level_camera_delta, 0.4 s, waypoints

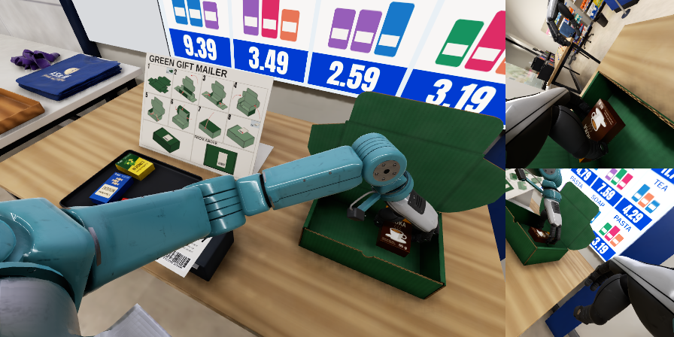R 495 398 42, 6 94 34, 15 -34 93, 42, tips 15 18 124, 21 75 126, 4 75 125. L 312 465 283, 11 97 23, -89 0 45, 53, tips 15 -11 124, 21 -79 126, 4 -80 125. Base. Head 34 45. Camera 542, 0 70 71, 100 0 0

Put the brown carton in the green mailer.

R500500500500500500499t500500500i500500499 L500548500500500500485t500489499i500507499m500504499 B500500500 E500500
